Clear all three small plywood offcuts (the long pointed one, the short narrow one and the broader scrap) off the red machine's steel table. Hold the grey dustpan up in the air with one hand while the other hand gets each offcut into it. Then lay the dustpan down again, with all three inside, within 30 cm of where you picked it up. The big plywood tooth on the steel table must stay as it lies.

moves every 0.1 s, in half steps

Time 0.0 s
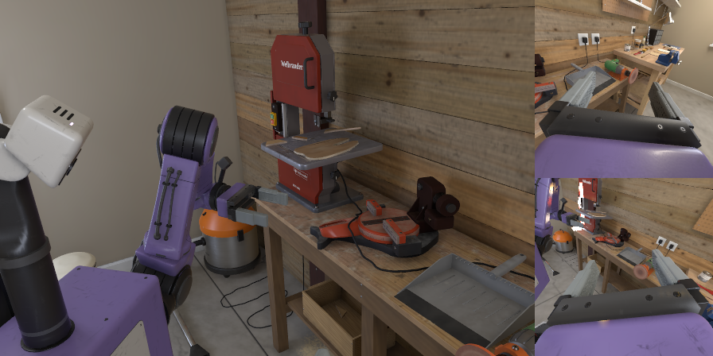C521 R496583334543507590584459464094e410615242 L497609478589507454454505411094e460552439

hold
R500496500 L500496500
R500488500e500488500 L500488500e500488500
R500474500e500474500 L500474500e500474500
R500460500e500460500 L500460500e501460502
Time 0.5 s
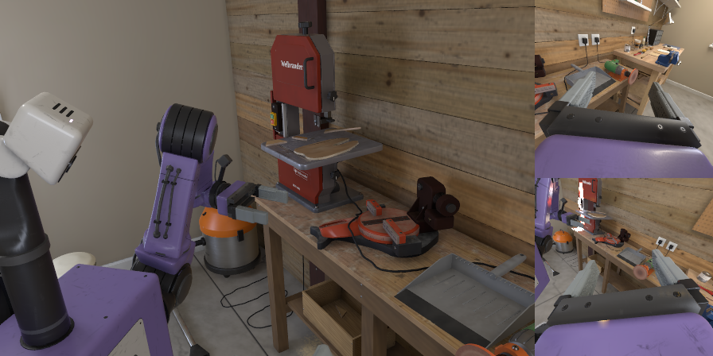C521 R496581334542507590584460464094e410613242 L497607478589507454454505411094e460550439

R498448501e500452500 L500450500e497452497
R498440501e503448500 L500442500e494448492
R500442500e503448500 L500440500e494448492
R500446500e501450502 L500444500e497450497
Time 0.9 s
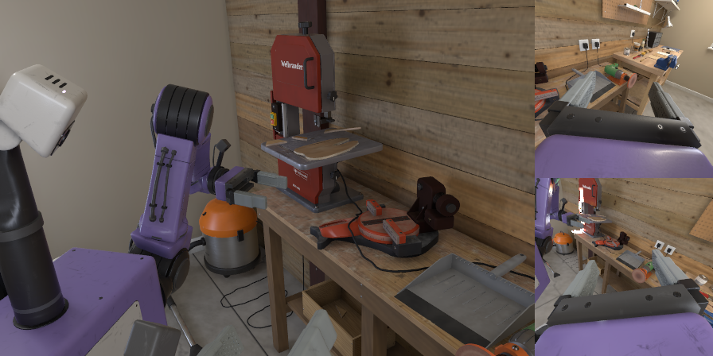C521 R496571334542507590584459464094e410604242 L497597478589507454454505411094e459541438

R500450500e500450500 L500450500e500450500
R500454500e497452500 L500454500e503452503
R500452500e497452500 L500454500e500452503
R500452500e500452500 L500452500e500452500
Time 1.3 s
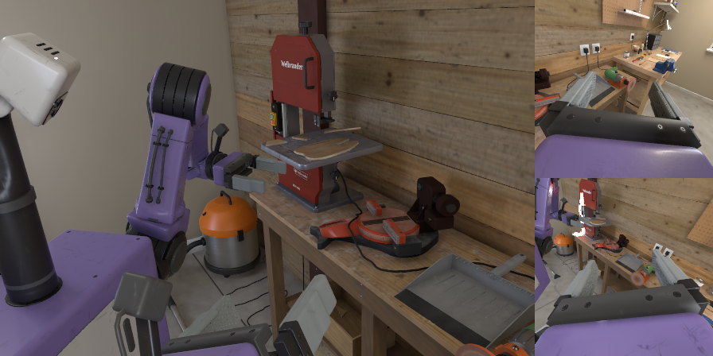C521 R496562334542507590584459464094e410595242 L497588478589507454454505411094e459532438

R500452500e500452500 L500452500e500452503
R500450500e500450500 L500450500e500450500
R500450500e500450500 L500450500e500450500
R500452500e500452500 L500452500e501450502
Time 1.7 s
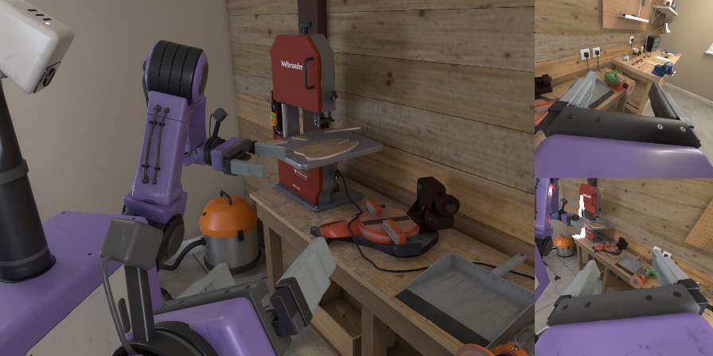C521 R496553334542507590584459464094e410586242 L497579478589507454454505411094e459523438

R500452500e500450500 L498450501e501450502
R500450500e500450500 L500450500e501450502
R500450500e500448500 L500450500e500450500
R500454500e497452500 L500456500e503452503
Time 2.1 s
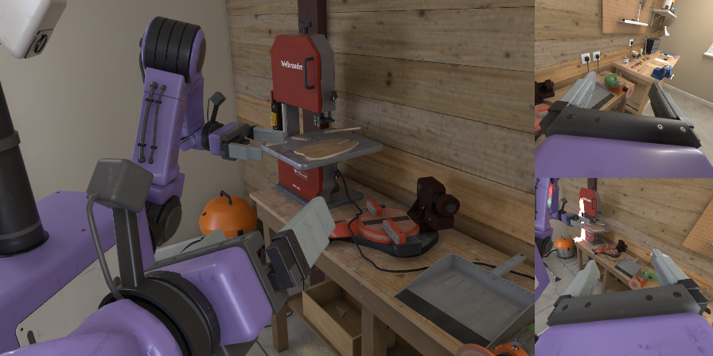C521 R496544334542507590584459464094e410577242 L497570478589507454454505411094e459514438

R500464500e494456499 L500466500e508456509
R500478500e496472498 L500478500e508470509
hold
hold
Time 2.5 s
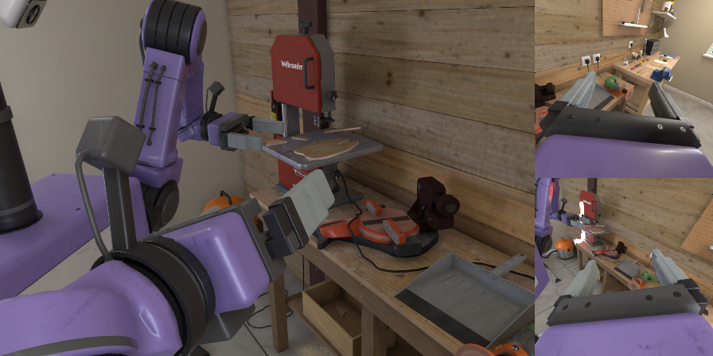C521 R496539335543507590584459464094e410571242 L497566478589507454454505411094e460508440

hold
hold
hold
hold
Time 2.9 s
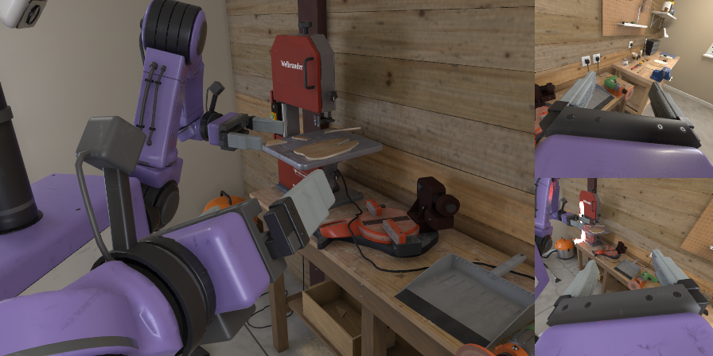C521 R496539334543507590584459464094e410572242 L497566478589507454454505411094e460508439

L520510502505498503500
L544520500513494507493e537512475
L577534502523488512500e556518455
L598542503529486517489e563524438
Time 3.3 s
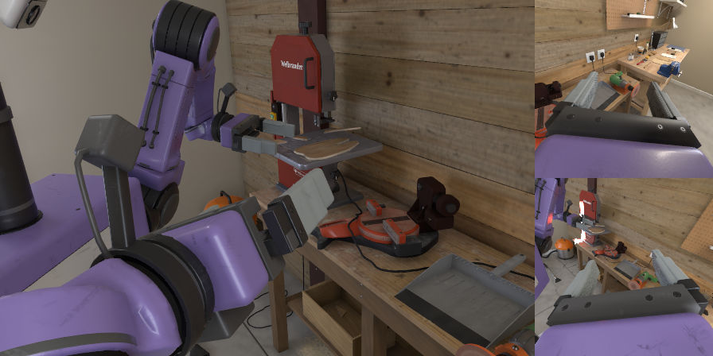C521 R496539335543507590584459464094e410572242 L506570478590515459457511410081e466510436

L612550505532484520500e579538426
L617552505535482521495e573544418
L619554507538480521500e558544417
L620552508538480521495e541540420
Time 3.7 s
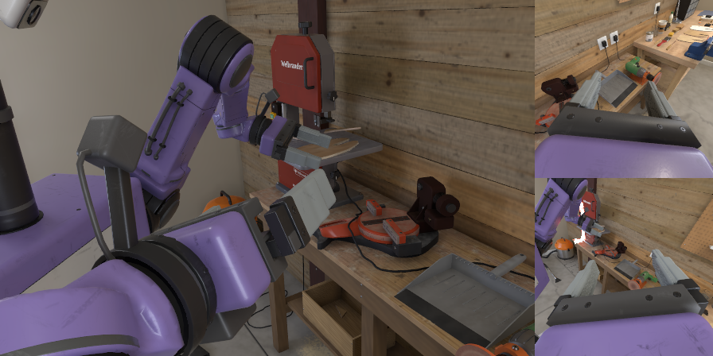C521 R496539334543507590584459464094e410572242 L527579479590534474464526410071e478517422

L618552509538480521500e532538428
L618550509536480522495e525538436
L618550509538480521500e521536444
L618550509538482521495e521536452
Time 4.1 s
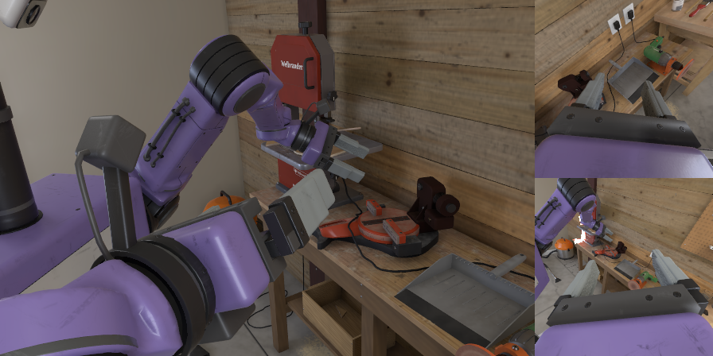C521 R496539334543507590584459464094e410572242 L548588480587549494470542414061e483524411

L617550508538482521500e521536462
L617548508538480521495e526540469
L617546508538480521500
L617546508538480521495
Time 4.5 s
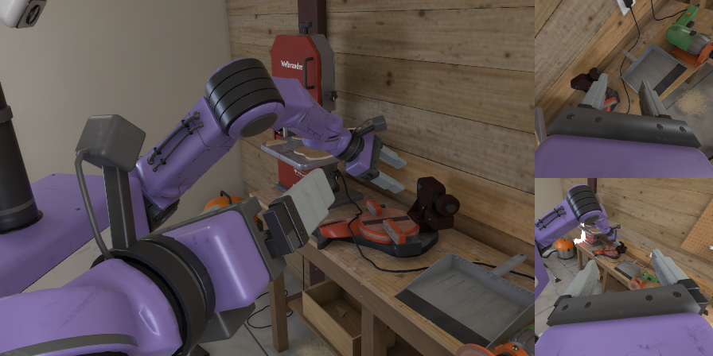C521 R496539334543507590584459464094e410571242 L569597481579559515473557422051e488531405

L617546508538482521500
L618546509536482519495e552598478
R500500500 L618544509536482519500e552602491
L616542509536480519496e551612502
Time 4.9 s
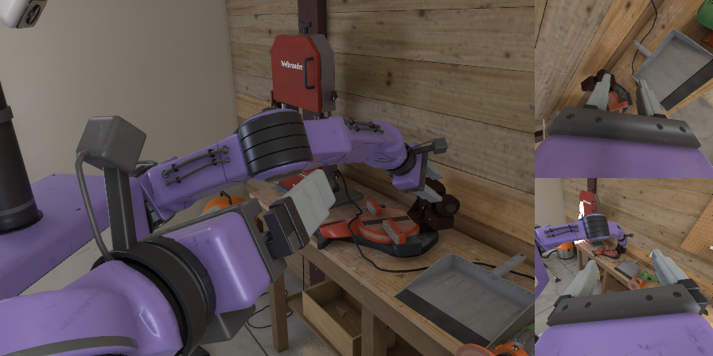C521 R496539334543507590584459464094e410572242 L590606483568564537472569433042e498548402

L612538507535482518500e549620517
L603534506534484516500
L582526506527488511500
L557520503520492509500
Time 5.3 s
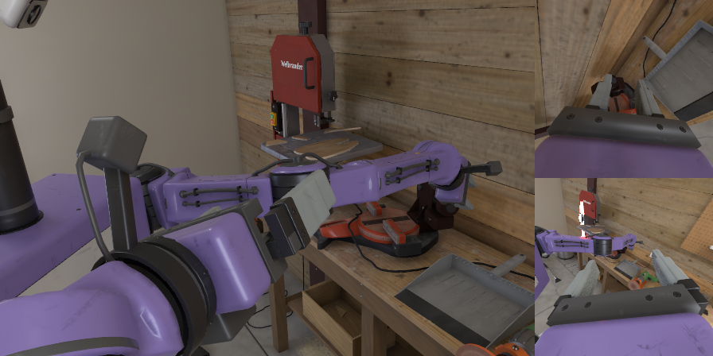C521 R496539334543507590584460464094e410572242 L607612484557561555470578445042e506568406

L530510502511494504500
L511502501506498501497
hold
hold
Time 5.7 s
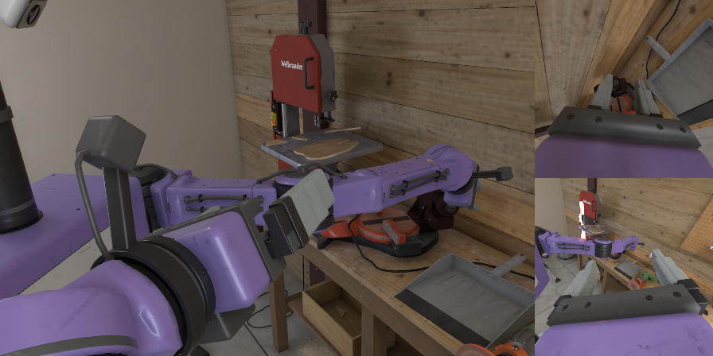C521 R496539334543507590584459464094e410572242 L610613484556560558470579447039e507574409

hold
hold
hold
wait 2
L501498504504500502500
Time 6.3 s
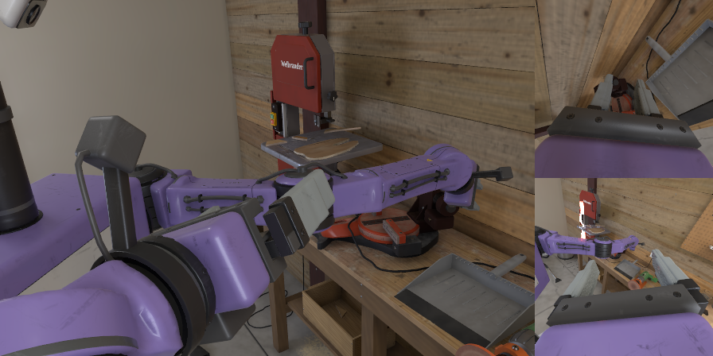C521 R496539334542507590584459464094e410572242 L610613484556560558470579447039e507574409

L500494513514504504500
L500488528529510510500
L500478541545518517500
L502466553561524525500e502522506
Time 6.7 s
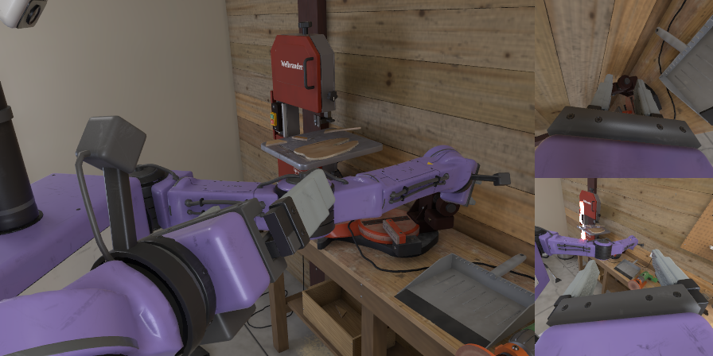C521 R496539334542507590584459464094e410572242 L610610489556552565461585466039e508576410

L504456556578530532500e503524507
L509446555594536540500
L515442547608542551500
L522438534620546559500
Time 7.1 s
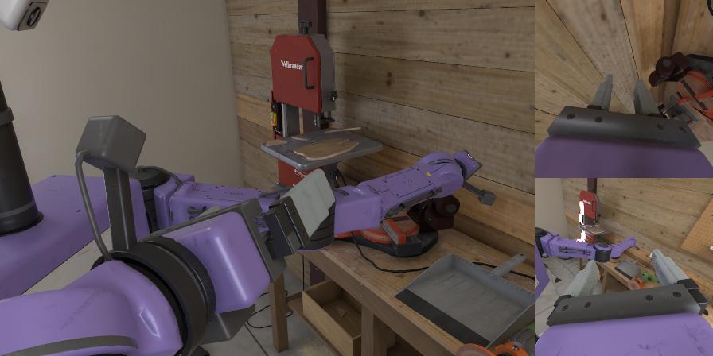C521 R496539334542507590584459464094e410572242 L612601499563525574438574528039e508581411

L531442513631548569500
L540452488640550577500
L546470465646552585500
L550496447653554590500
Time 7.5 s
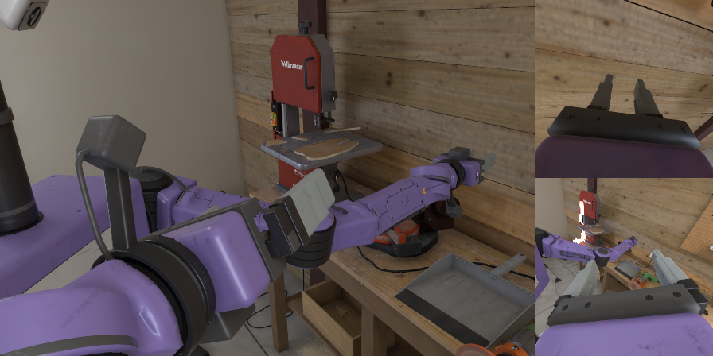C521 R496539334542507590584459464094e410572242 L619593496580498560440489580039e508590413

L550526434657558594500e491558528
L543562429658560596500e489560534
L530594435655564596500e490552542
L510626448649566598500e486556550
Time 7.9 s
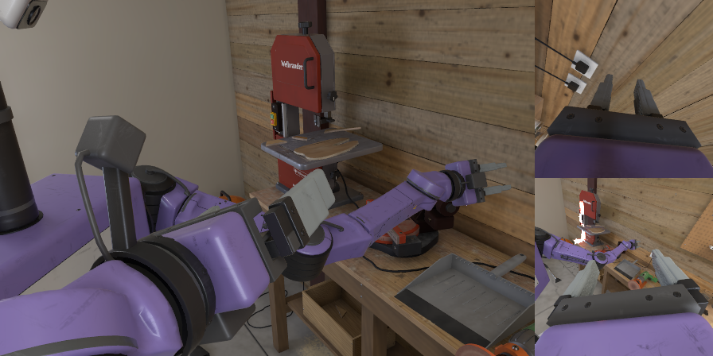C521 R496539334542507590584459464094e410572242 L626604484596509526499406534039e506600419

L487648472642568599500e485550558
L463662502630566600500e486544565
L440664531616564599500e485536571
L420654557601558596500e487530573
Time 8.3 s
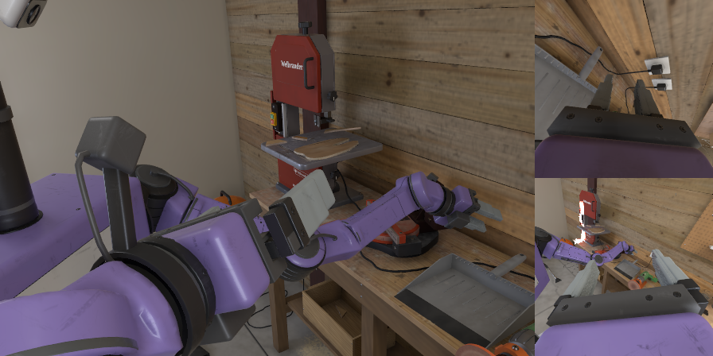C521 R496539334542507590584459464094e410572242 L620633485585552512550430449039e504609430

L409634572583550590500e486522568
L407608578567540579500e486514563
L411582575553532568500e488508551
L424558562538524554500
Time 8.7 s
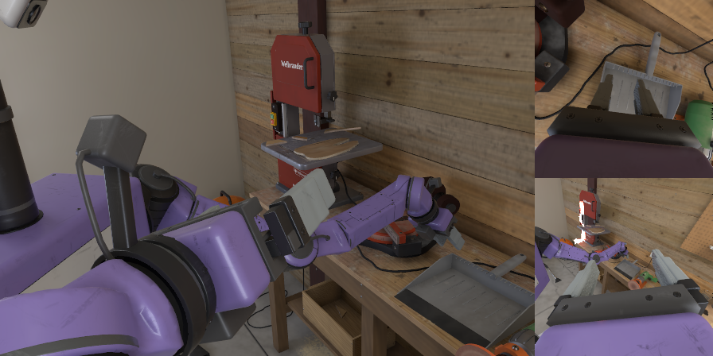C521 R496539334542507590584459464094e410572242 L603652499557579523553486417039e501612441

L446536544526514538500
L469518525513506523500
L489506509505502509500
hold
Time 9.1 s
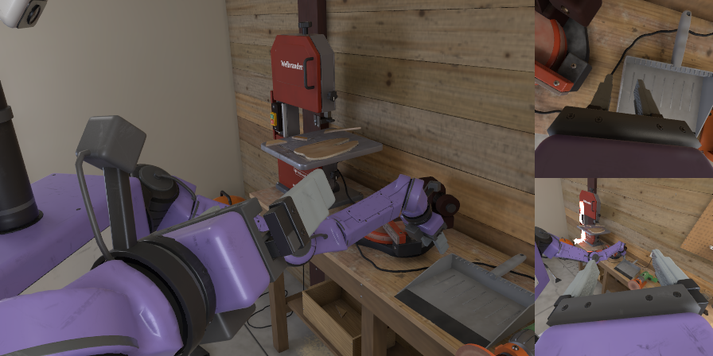C521 R496539334542507590584459464094e410572242 L598655503547584527550500414039e500612445

hold
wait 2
L500518500502500499500
L503538500502500496500e501504492
L504564502503500495500
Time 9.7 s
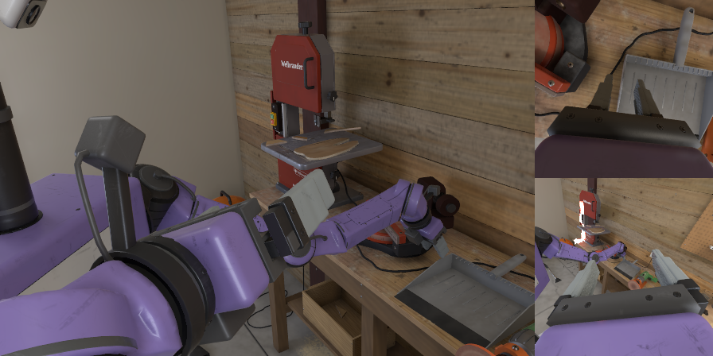C521 R496539334542507590584459464094e410572242 L598659503548583528550500414039e500613444

L507574502504500492500
L505574503505500493500
L505564503505500493489
L503550503
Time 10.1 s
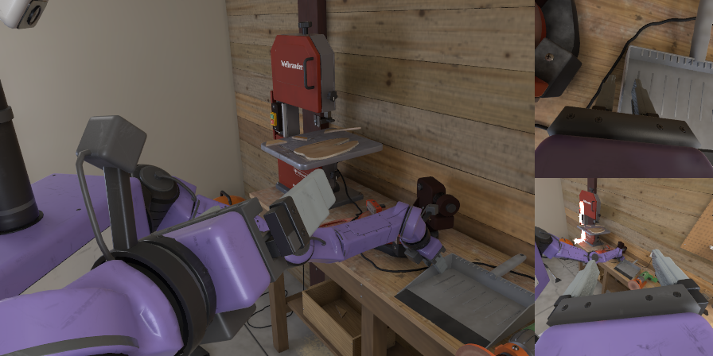C521 R496539334542507590584459464094e410572242 L599672504551580530550500414028e499614446

L500536500
L500520500
hold
L500502500
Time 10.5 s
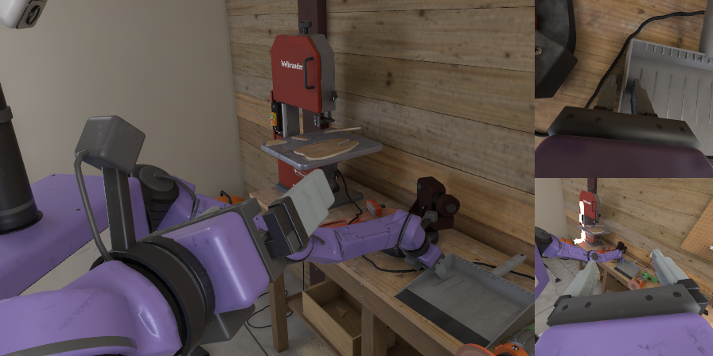C521 R496539334542507590584459464094e410572242 L600676504552580530550500414028e499613448

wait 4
L498500501500500500488
L495496504500500500472
hold
L498496504
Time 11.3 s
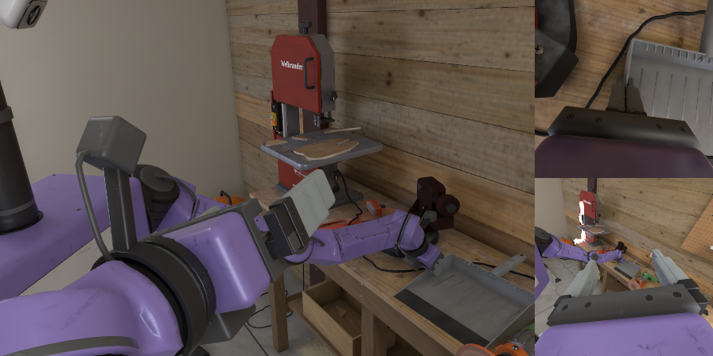C521 R496539334542507590584460464094e410572242 L599676504552580530550500414007e499614447

hold
L498494501
L498482501
L496466501
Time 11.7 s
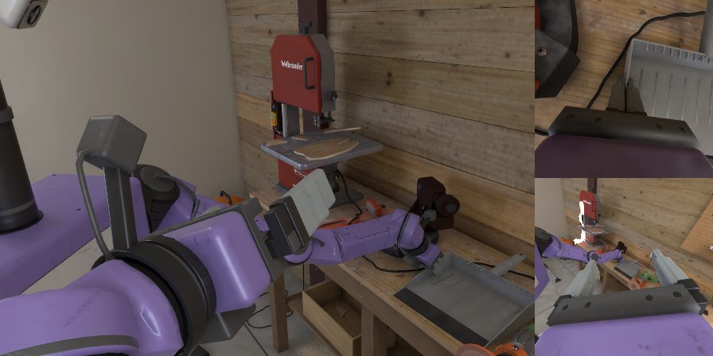C521 R496539334542507590584459464094e410572242 L599675505552580531550501414007e499614447

L494448502
L493438501
L488430502497500500500
L487432500
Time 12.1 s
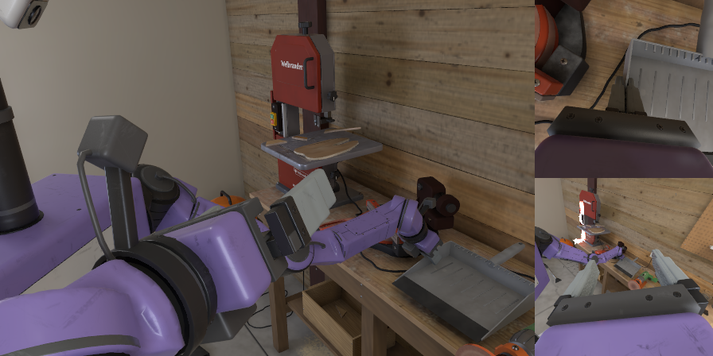C521 R496539334542507590584459464094e410572242 L598665505551580531550501413007e499616442

L487442500
L492458499497500500500e500502497
L494474499
hold
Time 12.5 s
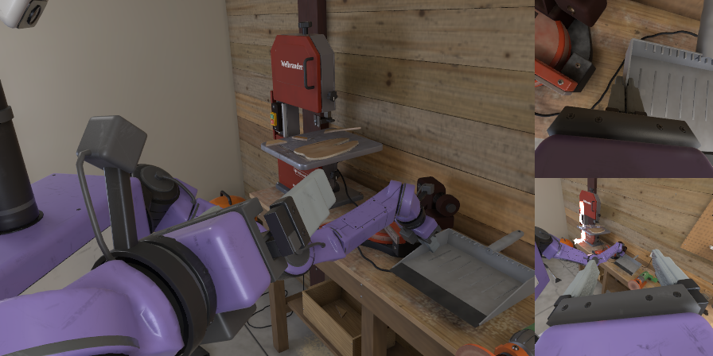C521 R496539334542507590584459464094e410572242 L596656505551581530550501413007e499616441

hold
hold
R505510509505500506500 L487482497497496500500
R511522520509502514495 L476462496497494500500
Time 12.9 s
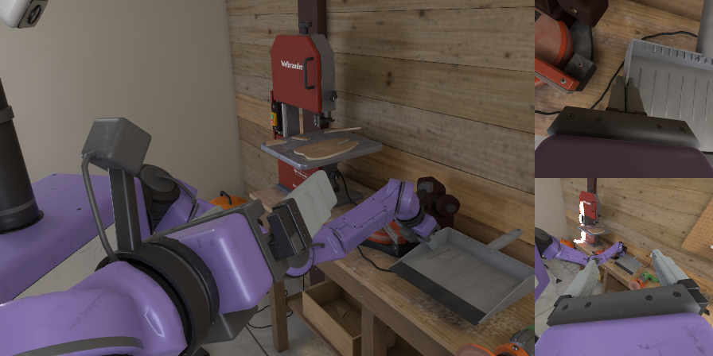C521 R496540335542507590585462463094e410572242 L595655505551581530551501414007e499617440

R521536535515504521500 L465444492496492498500
R527546543520504528494 L461438490496492498500
R532554552522504534500 L457436488497490500500
R534558555523504535497 L456438484497490500500
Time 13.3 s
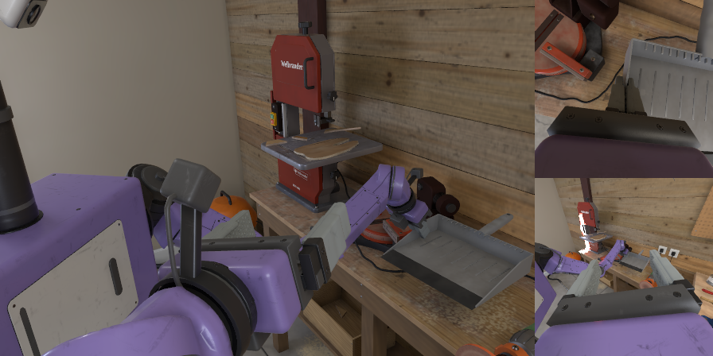C521 R502549343543503590589482458083e415573243 L588644503549581532555500416007e497619435

R535560556523506535500 L454442475496490501500e490516472
R535562556523506535496 L452446467496490501500e489516468
R535560556523506535500 L453450458496488501500e494506448
R535560556525506537497e555520520 L454458450497488500500e495500434
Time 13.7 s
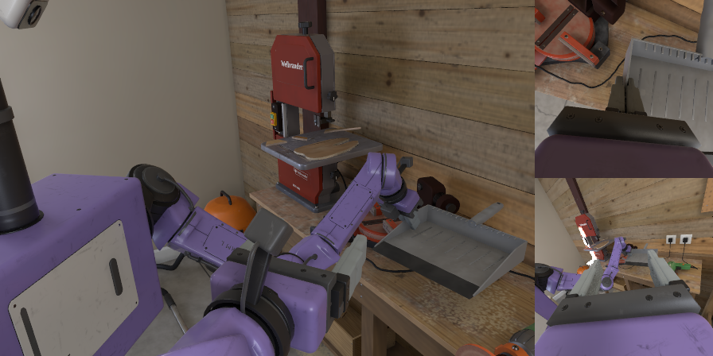C521 R508559354546500589588508454076e424575245 L579635498547582534560499420007e496622429

R536560553525506537500e557520523 L455464444496488498500
R536562553525506537497e557524526 L456470440496490501500e491506461
R537560555523506535500 L456472440496490501500e489492429
R537560558523506535496 L458474439496490501500e490484418
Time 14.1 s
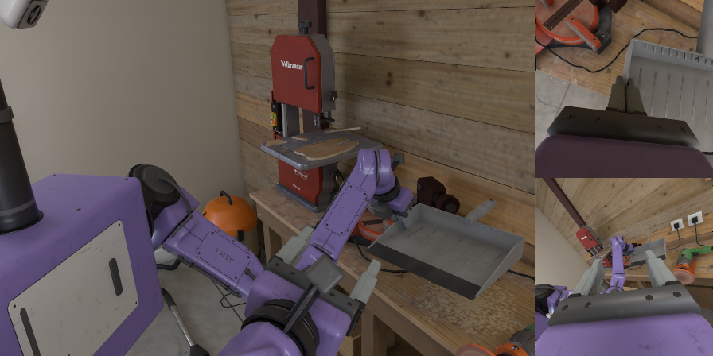C521 R515570364549497587582535455069e435579250 L571629487544582536565498424007e493623418

R538560557525506537500 L457474437496488498500
R537562552525506537497 L457472437497488500500
R537562552525506537500 L457472437496488501500
R535562556523506535497e551524544 L457474437496490501500
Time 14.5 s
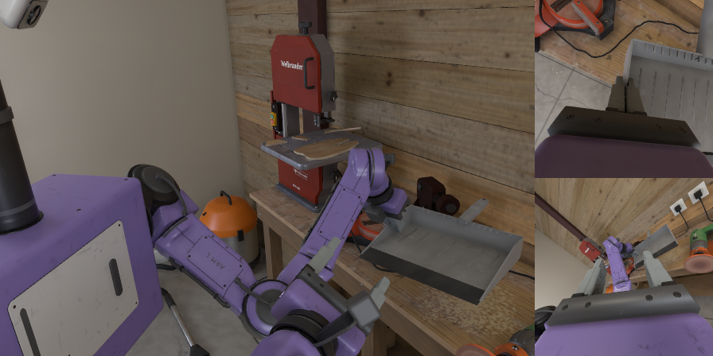C521 R522581374553495585570559460063e445584257 L564625476542583538570497429007e490621404

R537562558525506537500e550526549 L457474437494490499500
R536556553522506534500e543532550 L461474442496490498500e470506463
R523540535515504524500e528530534 L472482459e477520493
Re511514517 Le485532523
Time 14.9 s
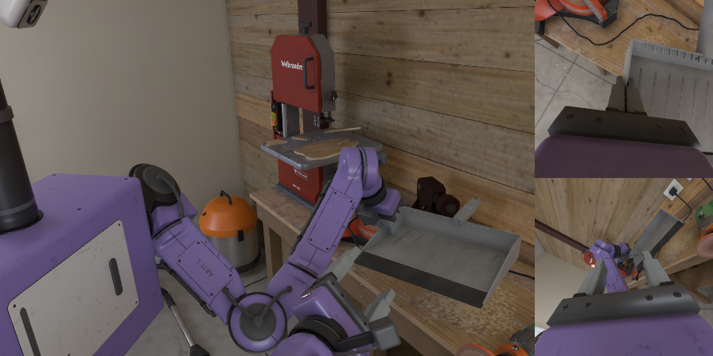C521 R528591382556495583556575467063e453590265 L557621467540583539574496432007e485621397

R506508508504502505497 L494496492e492534538
R515522521510502515500 L491492486497498500500e490528529
R527544540519504526496 L484490477497496500500e488516507
R536558551522504534500e531542557 L486490480
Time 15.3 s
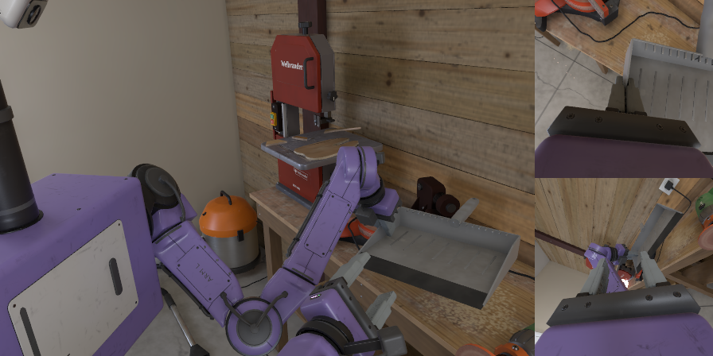C521 R531596387558494581548583472056e455594269 L555620465539583539575496434007e483626402

R537564555523506535497e529548564
R537562555523506535500e523550566
R537564558525506537497
R535562556525506537500
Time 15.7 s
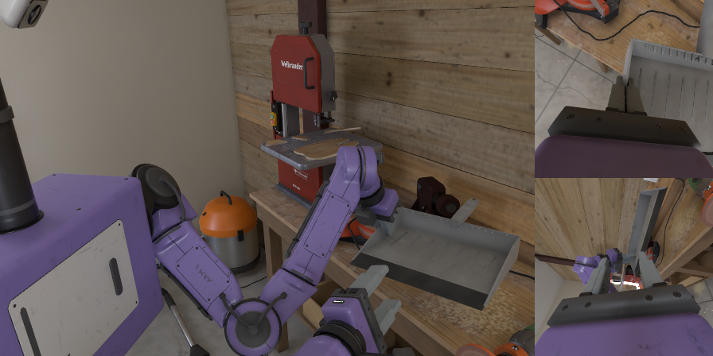C521 R538607397562495579527595484050e460604281 L555620464539584539575496434007e483626401

R536562553525506537497
R533558550522506534500 L499498498
R532552546520504530500
R525542537515504524500
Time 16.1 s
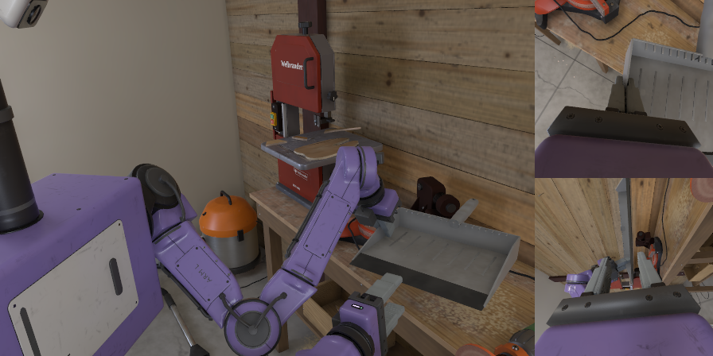C521 R544617406564498576507600497047e461614294 L555620464539584539575496434007e483626401

R516530526511502517500
R507516512508502509500
hold
hold
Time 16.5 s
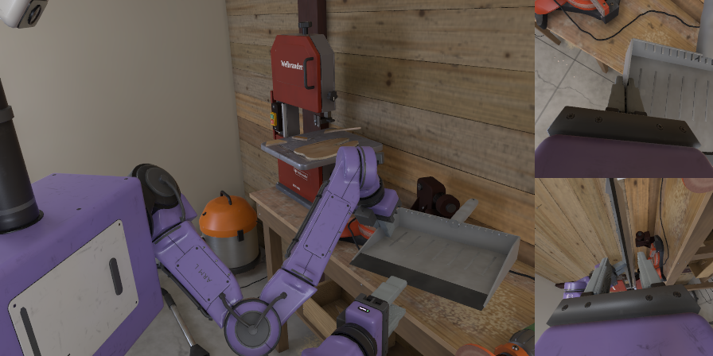C521 R546620409565498576501600502047e460617300 L555620464539584539575496434007e483626401

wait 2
L500498500497500497500
Re509486495
Re515474493
Re520464489
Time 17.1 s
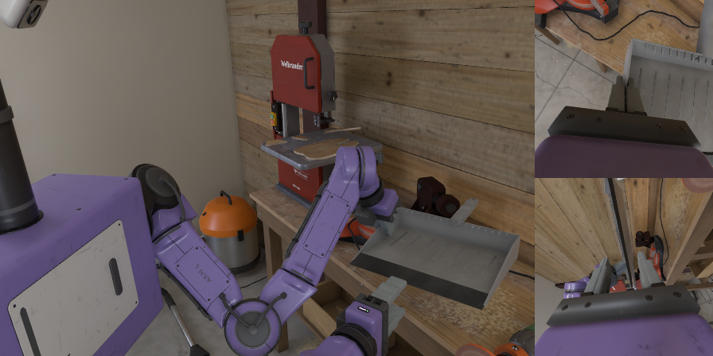C521 R546620409565498576501600502047e461615299 L555620464539584538575495434007e483626402

Re522456490 L499498498
R500500500e526448491
Re528440493
R504500505e527442504
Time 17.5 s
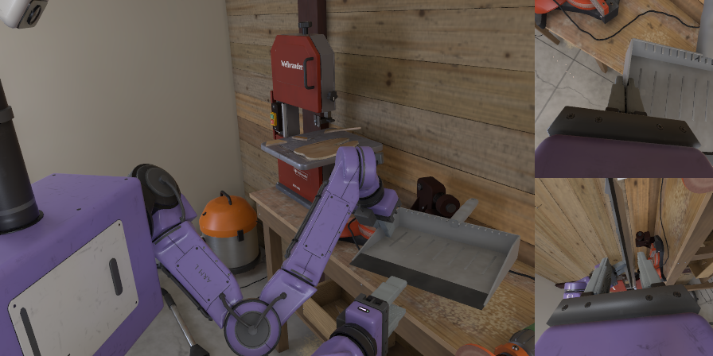C521 R546620409565498576501600502047e465607298 L555620464539584538575495434007e483627401

R514498517e520462522
R526498533498500501500e514488546
R536498548e509504565
R544500554e505508579
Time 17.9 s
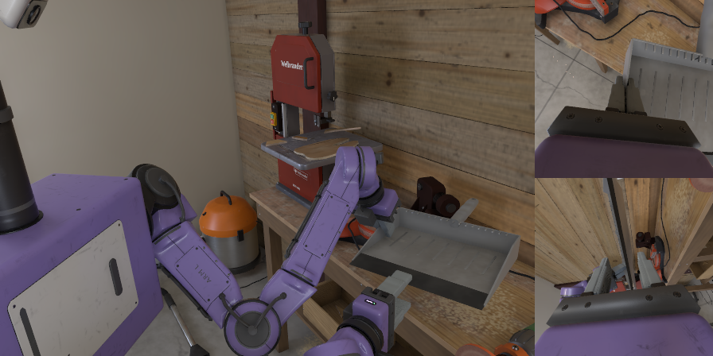C521 R550620414565498576501600501047e468603304 L555620464539584538575495434007e483626401

R547500557
R544500552
R537500542
R525500528
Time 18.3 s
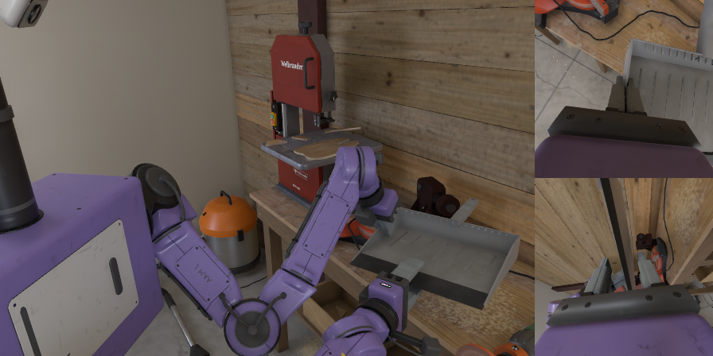C521 R558620423565499576501600501047e469603319 L555620464539584538575495434007e483626401

R514500514500502500500
hold
hold
R500498500500500500460
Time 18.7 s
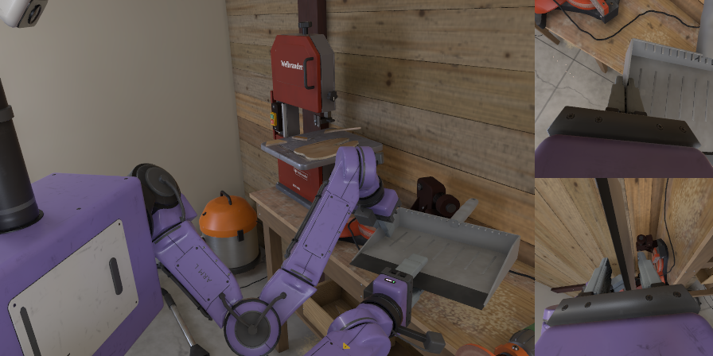C521 R560620425566499575501600501047e469602323 L555620464539584538575495434007e483626401

R498498501500500500460
R498500501500500500460
R500500500500500500486
hold
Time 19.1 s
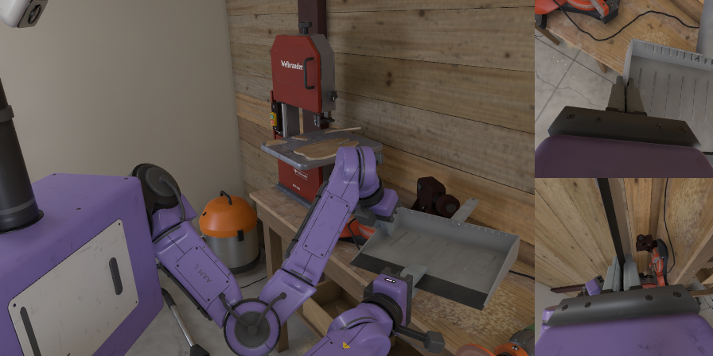C521 R560620425566499575501600501008e469602323 L555620464539583539575495434007e483627402

R499498498
hold
hold
hold
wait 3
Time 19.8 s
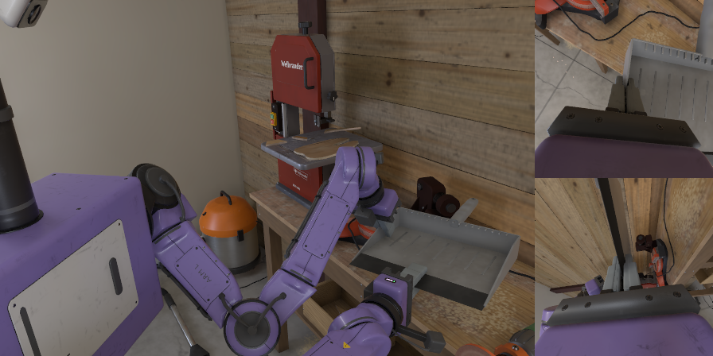C521 R560620425566499575501600501008e469601323 L555620464539583539575495434007e483627402

R496496498
hold
hold
hold
